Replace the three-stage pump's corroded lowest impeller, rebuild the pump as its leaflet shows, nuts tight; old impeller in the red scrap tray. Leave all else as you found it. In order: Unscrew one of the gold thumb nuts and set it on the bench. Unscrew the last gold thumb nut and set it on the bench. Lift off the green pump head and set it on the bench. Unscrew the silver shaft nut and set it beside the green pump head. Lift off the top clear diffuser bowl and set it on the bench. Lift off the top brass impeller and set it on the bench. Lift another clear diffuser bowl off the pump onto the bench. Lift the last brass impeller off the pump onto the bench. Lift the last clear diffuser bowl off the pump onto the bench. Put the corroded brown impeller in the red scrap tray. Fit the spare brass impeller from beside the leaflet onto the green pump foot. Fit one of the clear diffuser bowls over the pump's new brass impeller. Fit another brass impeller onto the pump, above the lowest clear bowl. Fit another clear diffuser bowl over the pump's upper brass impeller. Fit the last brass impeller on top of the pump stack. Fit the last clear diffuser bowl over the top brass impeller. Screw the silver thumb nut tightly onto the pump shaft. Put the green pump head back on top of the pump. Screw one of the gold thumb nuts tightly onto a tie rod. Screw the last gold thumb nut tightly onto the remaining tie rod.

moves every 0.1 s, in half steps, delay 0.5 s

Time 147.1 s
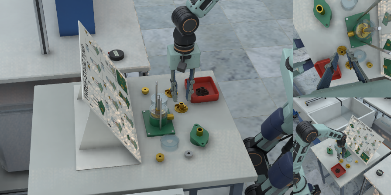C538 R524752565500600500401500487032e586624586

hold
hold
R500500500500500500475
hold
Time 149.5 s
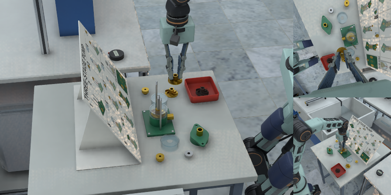C538 R514722556500600500401500487016e592621584

R497512499
hold
hold
hold
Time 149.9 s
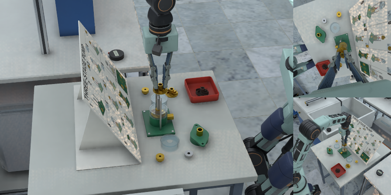C538 R505726547501600500401501487016e581628580

R500510500500498500500
R500522500
R502532499
R502534499
R500542500
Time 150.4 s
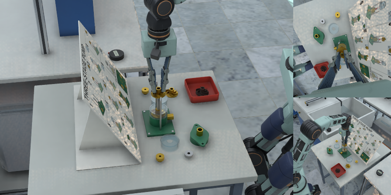C538 R504727547500600500401500487016e581628580

R500550500
R500540500
R500524500
R500510500
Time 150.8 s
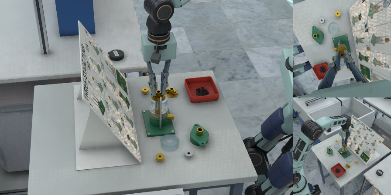C538 R504732546500600500401500486016e579629580

hold
hold
R500500500500500500513
hold
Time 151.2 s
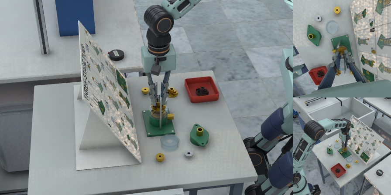C538 R504741546500600500401500486016e576632579

hold
hold
R501492502
R500478504
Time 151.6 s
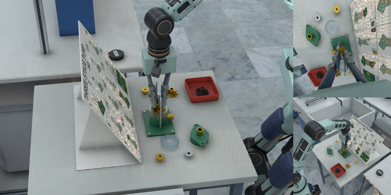C538 R504742546500600500401500486017e576632579

R500470521500500500513
R501470547
R504482573500500500527
R506494588
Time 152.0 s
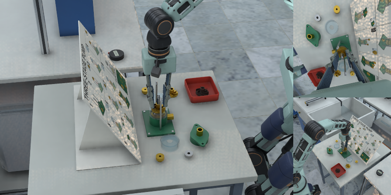C538 R504742547500600500401500486029e576631579

R505516587499500498520
R502542570
R502558549502500499513
R502556524
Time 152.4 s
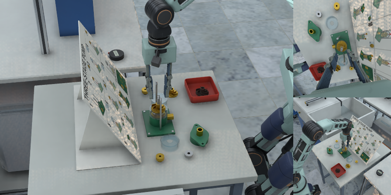C538 R505736556500600500401500486049e580628584

R500544509
R501532502
R500516500
hold
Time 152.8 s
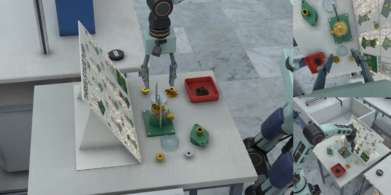C538 R506744572500600500401500486075e579629590

R500500500
hold
hold
R500514500
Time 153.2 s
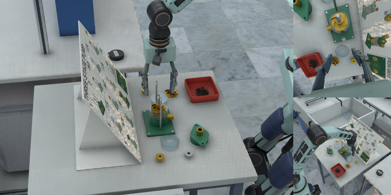C538 R506751573500600500401500486075e576631590

R500528500
R500536500
R500534500
R500526500
R500516500
R500508500
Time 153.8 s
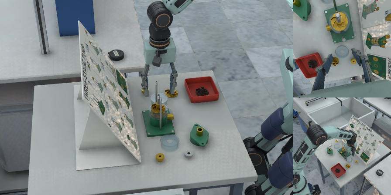C538 R506753573500600500401500486075e575632590

hold
hold
R500500500500500500470
hold
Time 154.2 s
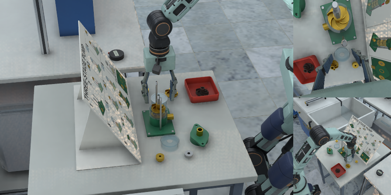C538 R506759573500600500401500486075e572634590

hold
hold
hold
hold
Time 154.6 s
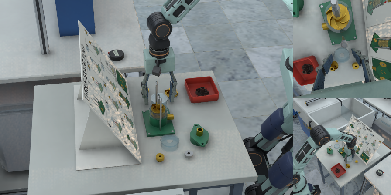C538 R506760573500600500401500486073e572635590

hold
hold
R500482500
R500458500
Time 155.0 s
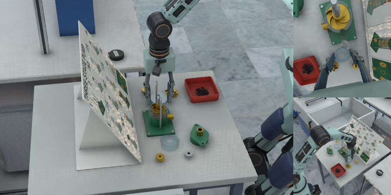C538 R506760573500600500401500486058e572635590

R501428497
R500408496
R498396492
R498394485
R498400471
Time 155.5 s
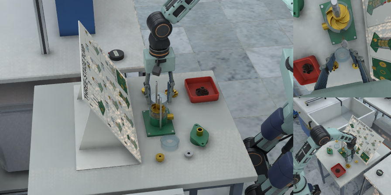C538 R505757573500600500401500486057e574633590

R496408456
R496438436
R496474415
R495512413
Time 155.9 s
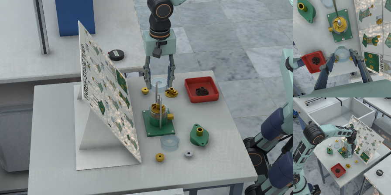C538 R505737571500600500401500486057e583626590

R495536425
R498554455
R499558482
R501546497
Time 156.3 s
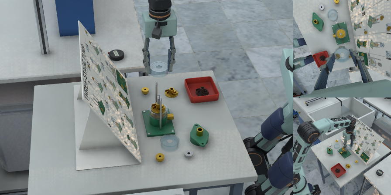C538 R505720560500600500401500486057e585625585

R500530500
R500512500
hold
hold
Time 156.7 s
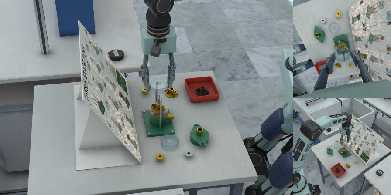C538 R504729547501600501401501486057e579629580

R500514500
R500532500
R500538500
R500536500
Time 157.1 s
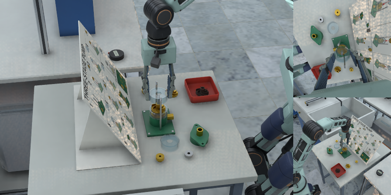C538 R504734547500600500401500486057e578630580

R500526500
R500516500
R502510499
R500508500
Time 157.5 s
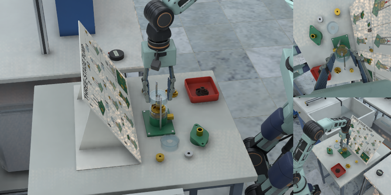C538 R504739547500600500401501486057e576631580

R500506500
R500502500
hold
hold
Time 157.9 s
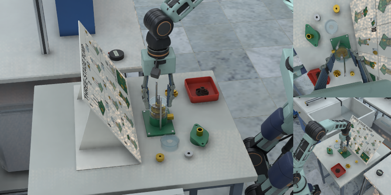C538 R504744547500600500401500486057e575632580

R500500500500500500514
R500498500500500500513
R500482500
R499458503
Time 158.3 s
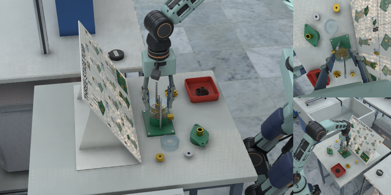C538 R504744547500600500401500486057e574633580

R504432516500502500493
R510416531500502500486
R519422558
R527444581500500500493
R531472597
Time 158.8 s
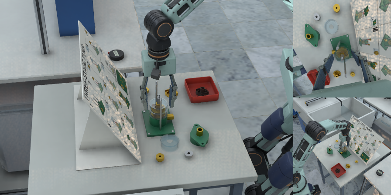C538 R504742547500600500401500486071e576631580

R531496602500500500492
R530526595
R527554586501500497492
R521578562
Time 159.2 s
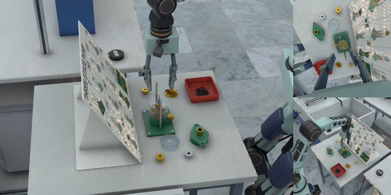C538 R507725556500600500401500487055e587623586

R513590541502500499495e473514508
R507584521e467516502
R504570507e467518502
R502548503e476514502
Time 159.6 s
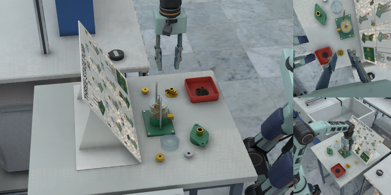C538 R514727578499600499401499487041e593620592

R501528502e487508501
R500512500e496504500
Re500502500
hold
